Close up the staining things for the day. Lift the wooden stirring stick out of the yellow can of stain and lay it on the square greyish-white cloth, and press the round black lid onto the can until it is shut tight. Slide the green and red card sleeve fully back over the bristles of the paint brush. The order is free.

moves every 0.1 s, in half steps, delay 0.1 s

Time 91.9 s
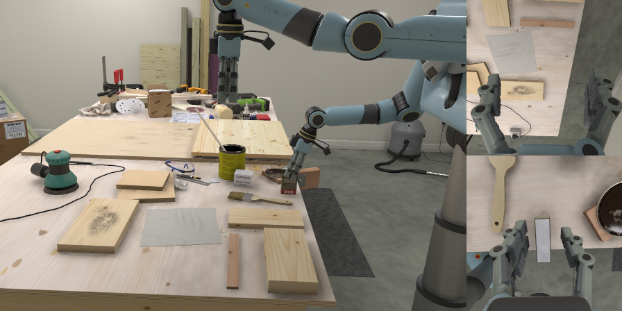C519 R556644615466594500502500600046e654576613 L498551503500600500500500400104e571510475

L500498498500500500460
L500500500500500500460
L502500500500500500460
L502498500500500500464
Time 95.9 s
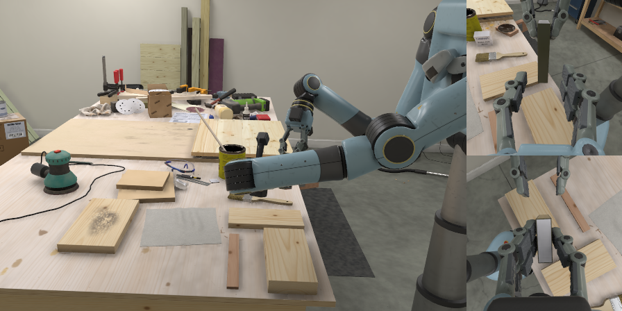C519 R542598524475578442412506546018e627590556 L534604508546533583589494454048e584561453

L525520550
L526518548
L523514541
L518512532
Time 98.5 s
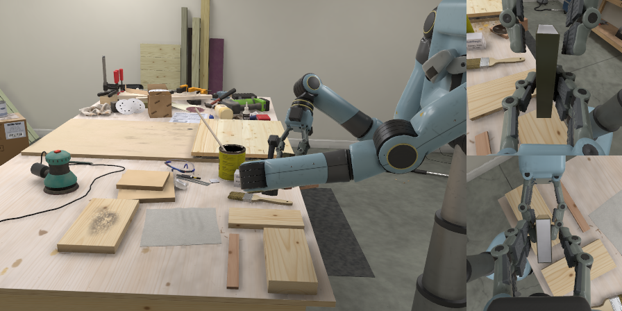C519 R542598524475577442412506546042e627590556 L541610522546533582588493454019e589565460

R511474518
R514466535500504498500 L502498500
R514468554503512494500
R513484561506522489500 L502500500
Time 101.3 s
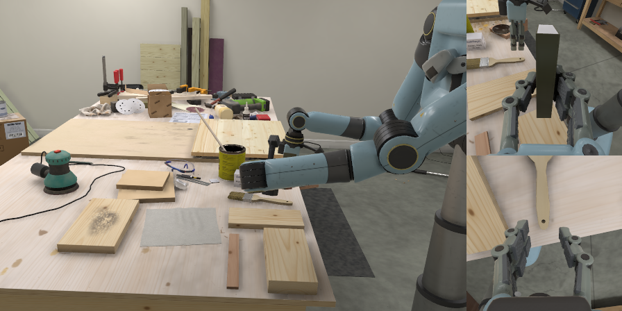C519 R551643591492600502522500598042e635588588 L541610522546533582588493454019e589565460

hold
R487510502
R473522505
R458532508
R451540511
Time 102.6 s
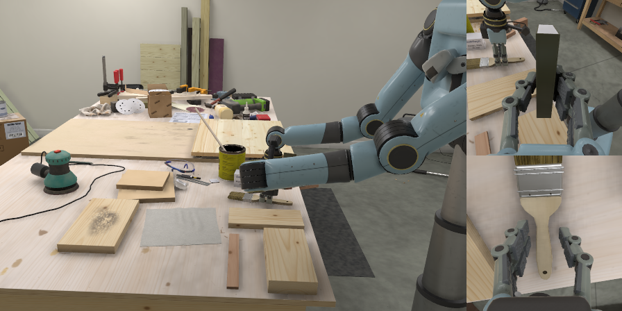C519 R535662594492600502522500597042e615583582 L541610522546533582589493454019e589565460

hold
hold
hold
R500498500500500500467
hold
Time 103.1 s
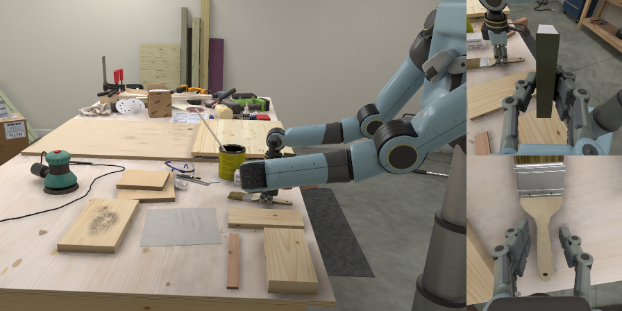C519 R535662594492600502522500597042e615583582 L541610522546533582589493454019e589565460

hold
R502500500
hold
hold
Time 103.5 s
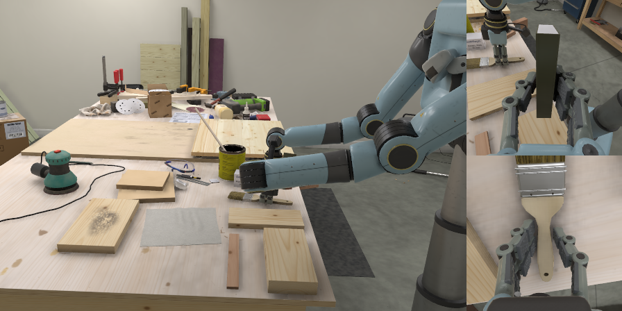C519 R535662594492600502522500597025e616583582 L541610522546533582589493454019e589565460

R500488500 L494496499500496498500
R500470498 L480490496503490494500
R493456484499494506500 L465484493506482491500
R483452462497486516500 L449478490507474487500
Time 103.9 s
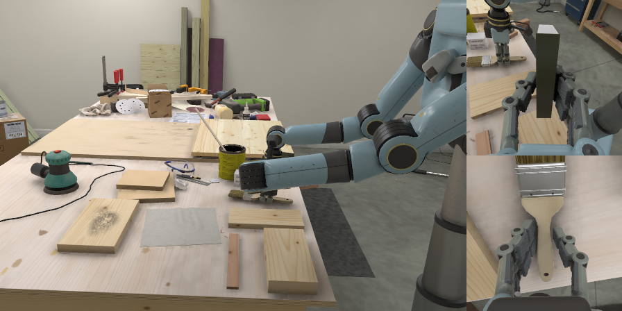C519 R535658594492600502522500598025e618584583 L538609522542531585590491458019e587564458

R474456442496482522500 L441474487507470483500
R470464431495478526500 L437472486509468483500
R467468429493476527500 L435474488509466483500
R465468428493476527500 L435474490509466483500
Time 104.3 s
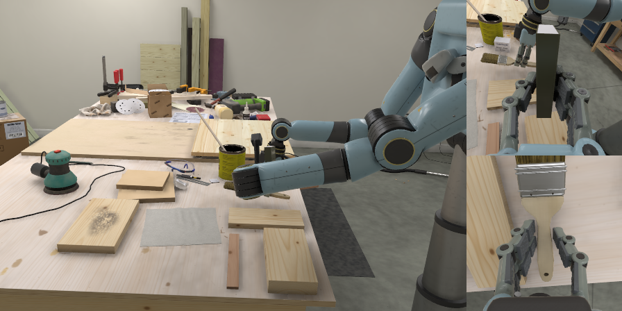C519 R529649581475597496507506600025e623587578 L525603519525521594596482478019e584561454

R467470429493476527500 L433474487509466483500
R469470427492476529500 L433472487509466483500
R469468427492476529500 L435472488509468483500
R469468429493476527500 L435474488509468483500
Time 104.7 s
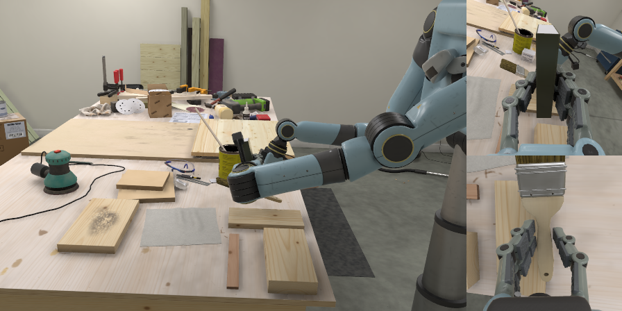C519 R522643566458589485487510599025e626589571 L511598517504513599595470500019e582559451

R469468429493476527500 L434474485509466483500
R469468429493476527500 L434474485509466483500
R469468429492476529500 L436474486509466483500
R469466427492476529500 L436474486509466483500
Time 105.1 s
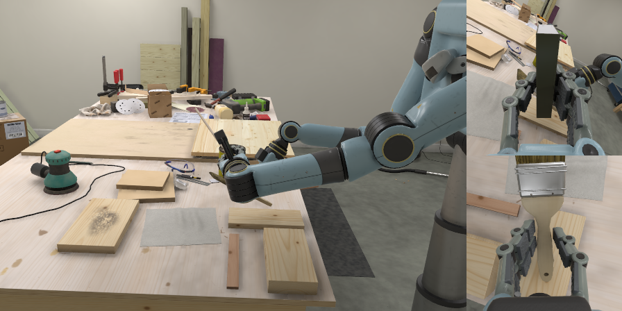C519 R515636550445578472468511594025e626590565 L497592514481507598588457520019e582559450

R471468429493476527500 L434474485509466483500
R471468429493478527500 L434474485509466483500
R470464433493480525500 L437474486509468483500
R468458441496482522500 L441476487509470485500
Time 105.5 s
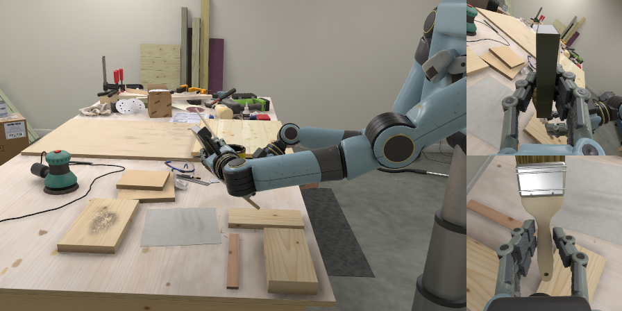C519 R508629534436564458450507587025e624589559 L483586511459504591575445536019e582559451

R470460456497488514500 L449480488507474487500
R476466475 L463486493504480491500
R486478489 L478492496503488494500
R494488497
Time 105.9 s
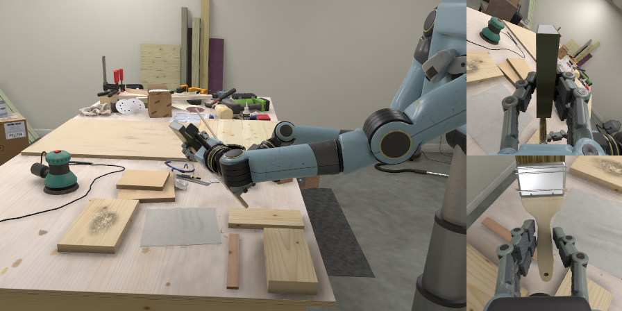C519 R502621526434558453444504583025e619587556 L473583508445504583563437545019e580557452

L500498500500498500500
hold
hold
L504504509502500500500
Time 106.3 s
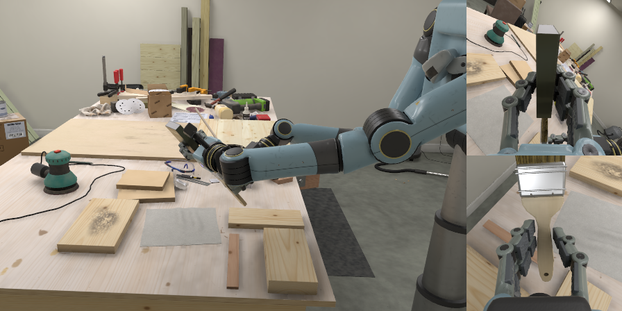C519 R502621526434558453444504583025e619587556 L472582508443504582562437546019e581557452

L507510518504500499500
L511514518504500499500
L514516513502500500500
L515518509
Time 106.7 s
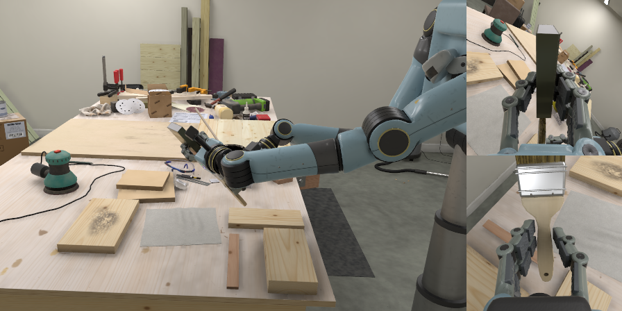C519 R502621526434558453444504583025e619587556 L474585511443502582562435544019e581558454

L515518509
L518522512
L522526512
L522526512
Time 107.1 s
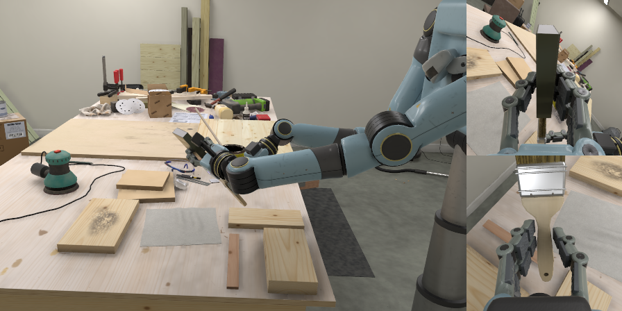C519 R502621526434558453444504583025e619587556 L477590514443502582562435544019e584561455

L520524512
L513514507
hold
L500500500
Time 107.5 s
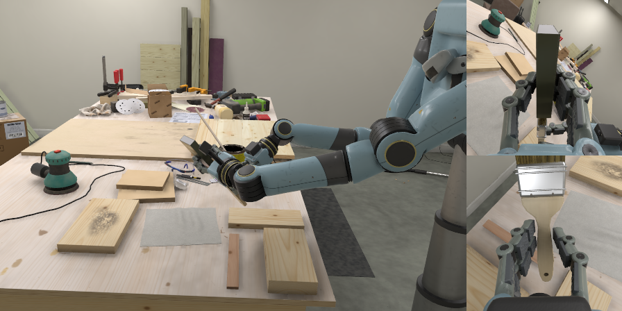C519 R502621526434558453444504583025e619587556 L480594515443502582562435544019e586563456

hold
hold
L506506501
L511514504
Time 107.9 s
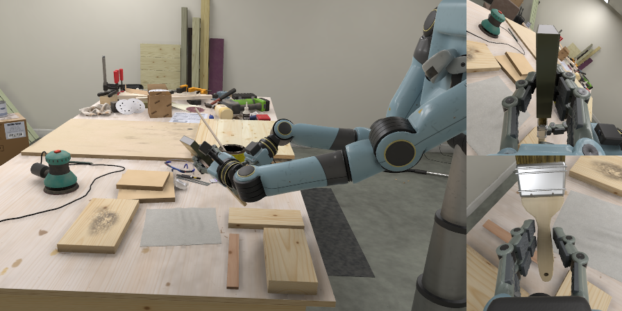C519 R502621526434558453444504583025e619587556 L480594516443502582562435544019e586563456

L515520509
L516522511
L522526512
L524530515
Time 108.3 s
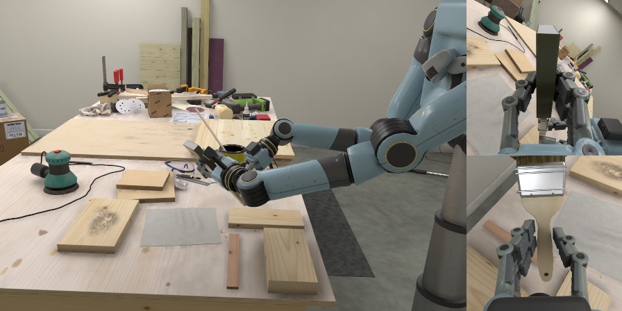C519 R502621526434558453444504583025e619587556 L484599517443502582562435544019e588565457

L524530515
L522528514
L518522512
L515518509
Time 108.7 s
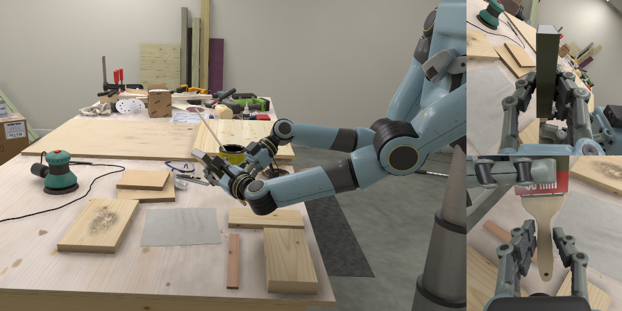C519 R502621526434558453444504583025e619587556 L488605520443502582562435544019e589566459

L511512506
R496492497498500502500
hold
hold
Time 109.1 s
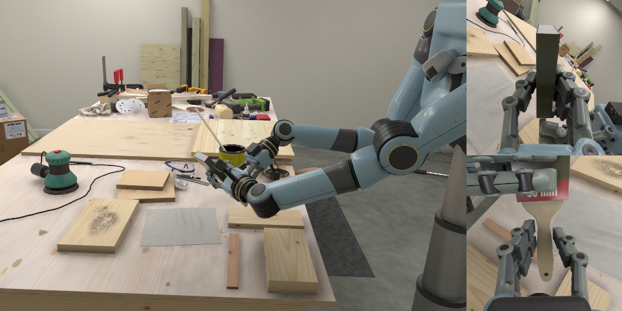C519 R502622527434559453444504583025e619587556 L489607521443502582562435544019e589565459

L508504501500500500531
hold
hold
L500498500
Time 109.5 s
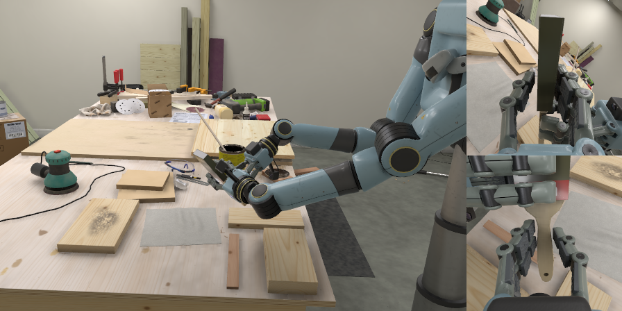C519 R502621526434558452444504583025e619587556 L490607521443502582562435544040e590566459

hold
hold
L503498496
L512498482
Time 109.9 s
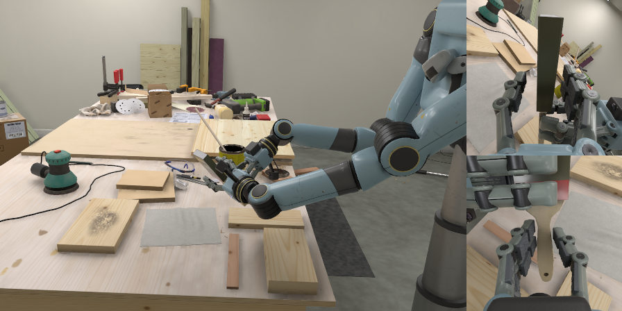C519 R502621526434558452444504583025e619587556 L490607521443502582562435544050e590567459

L523498464
R502498498 L537496444
L542490431
L530480418
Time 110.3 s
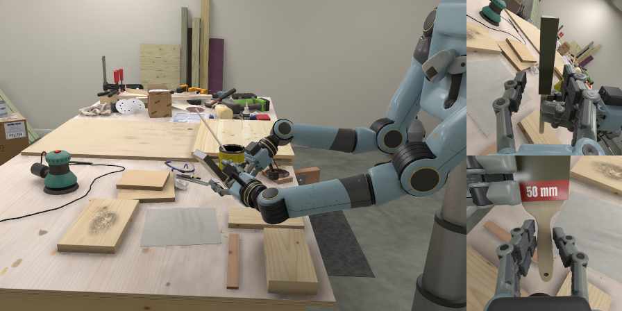C519 R502621526434558452444504583025e619587556 L496607510443503582562435545050e604579454

R502500502 L512466413
R507508516501504494500 L496456412
R514514531502510488500 L486450412
R523522549505516483500 L482448411
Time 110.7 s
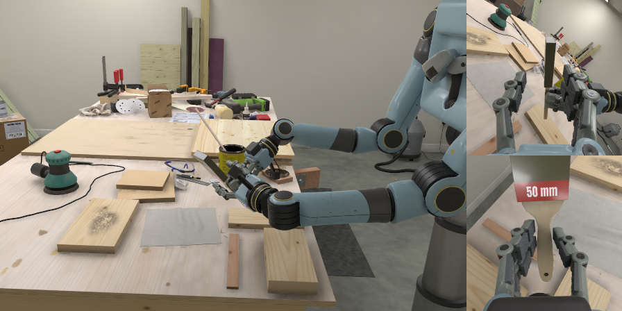C519 R503622530435561455447506585025e620587557 L497598491443503582562435545050e608582443

R531530561506520477500 L482448411
R534534569507522475500 L484448412
R535536574507524475500 L484450412
R537536574507524473500 L482450413
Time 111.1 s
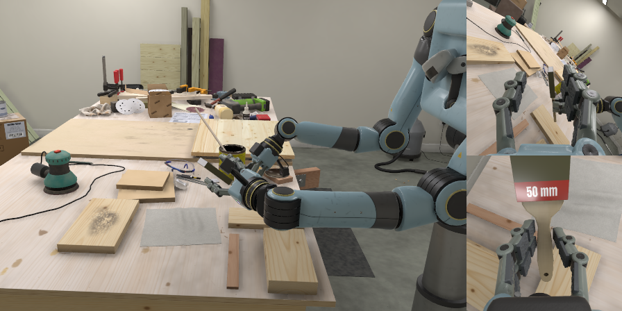C519 R510630544441574468463510592025e624589563 L493587472443502582562435545050e605580430

R537536574505524472500 L482448413
R535536574507524473500 L482450413
R537536574507524473500 L484450413
R537536574507524473500 L485452418
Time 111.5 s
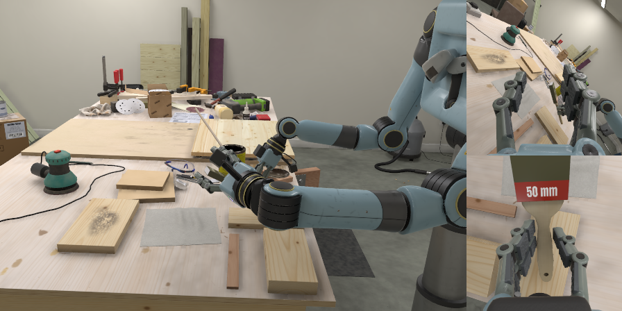C519 R518638560453586481482511598025e625589570 L489576452443502582562435544050e601574418

R537536574507522473500 L486458426
R537534574505522472500 L488466445
R537534574505524472500 L493478462
R537532574507524473500 L497490481
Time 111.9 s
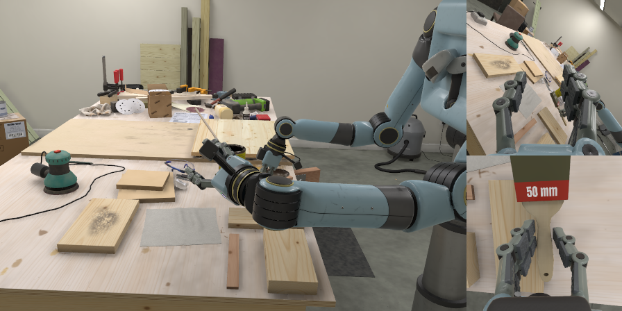C519 R526646576469595492501509600025e623587577 L487569440443502582562435544050e597568410

R537532572507524473500
R536534570507522473500
R532534565506520477500
R524536543505514485500
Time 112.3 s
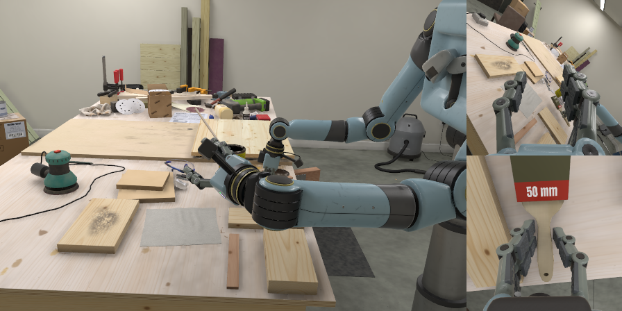C519 R534654591488599500519502598025e619584583 L486569439443502582562435544050e597567410

R512536523503508493500
R505534507
R502526500
R500514500
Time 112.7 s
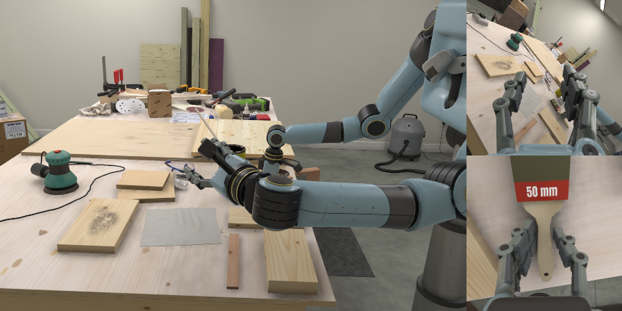C519 R535661594492600502522500598025e616583583 L486569439443502582562435545050e597567410

R500504500
hold
hold
R502500500500500498521
hold
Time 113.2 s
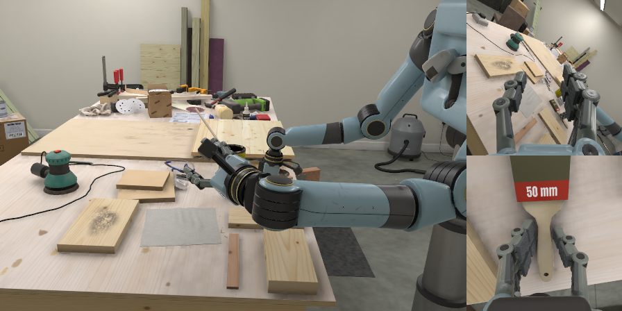C519 R535662594492600502522500598025e616583582 L486569439443502582562435544050e597567410

hold
hold
hold
hold
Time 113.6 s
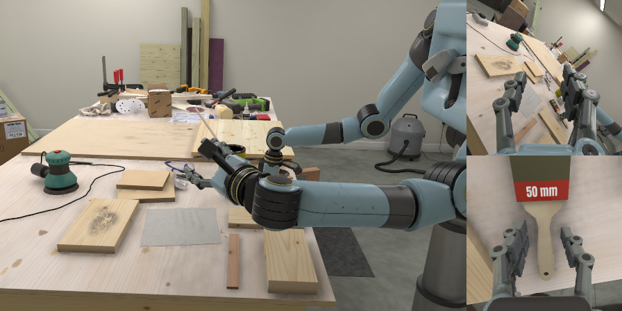C519 R535662594492600502522499598046e616583582 L486569439443502582562435544050e597567410

R500488500
R500466500
R497442506500500502500
R489424514499498506500 L502498500
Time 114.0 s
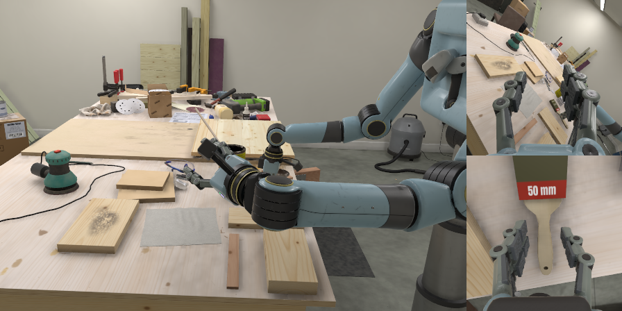C519 R535655595492600503522499598046e617583584 L486569439443502582562435544050e597567410

R479412527500498508500
R471408537502498511500
R465408544502498511500
R465408546502496513500
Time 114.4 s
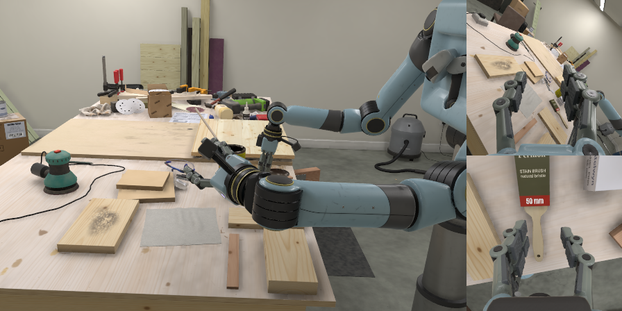C519 R529636602484599503521500598046e617581592 L487569439443502582562435544050e597567410

R463406546502496513500
R465408546502496513500
R465408546502498513500
R467408547502498513500
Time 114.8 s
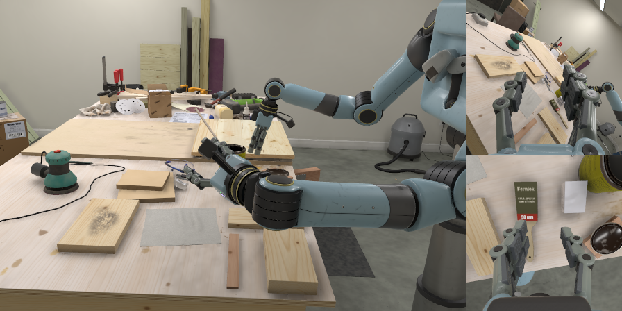C519 R521616612475597504518501598046e614574601 L487569439443502582562435544050e597567410

R465408546502496513500
R465408544502496513500
R465408544502498513500
R465406546501498514500
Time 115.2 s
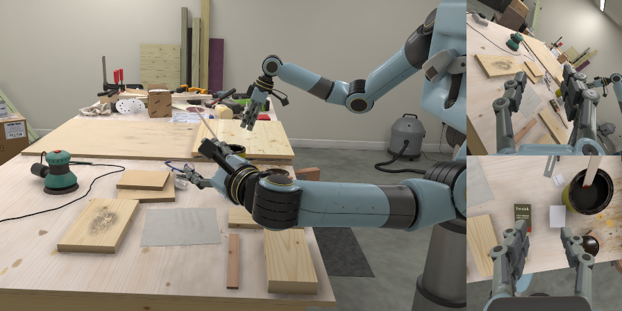C519 R513596622466594505516501599046e608565609 L487569439443502582562435544050e597567410

R465408546501496514500
R467408545504496513500
R467408545504498513500
R467408545502498513500
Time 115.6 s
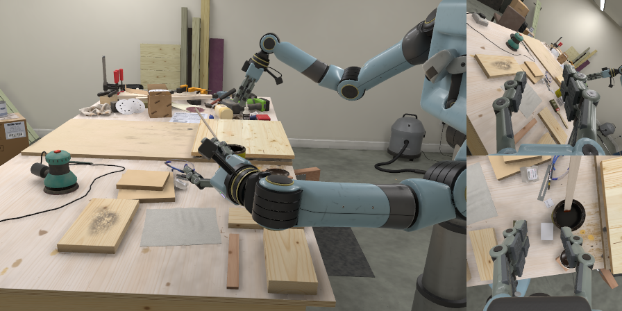C519 R506576632456590505513501599046e602555614 L487569439443502582562435544050e597567410

R467406547501498514500
R467406547503498515500
R467408547504498513500
R467408547504498513500
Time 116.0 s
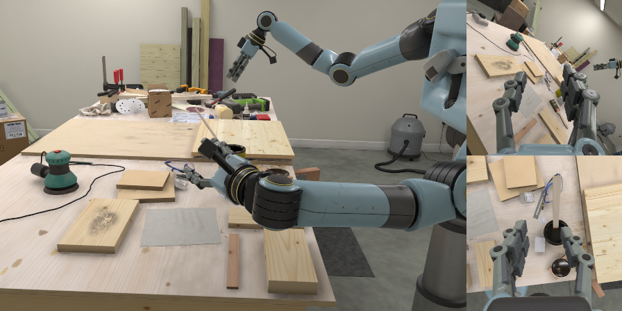C519 R498556642448585505511501599046e595543616 L487569439443502582562435545050e597567410

R467410545503498515500
R470414541504498513500
R475428536502498511500
R481448525502498509500
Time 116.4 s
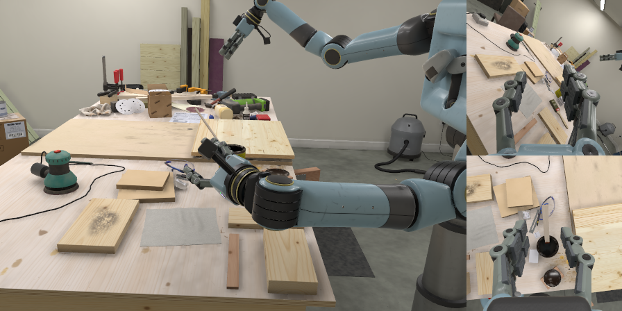C519 R491538651441580505508501600046e588529616 L487569439443502582562435545050e597567410

R489468514
hold
hold
hold
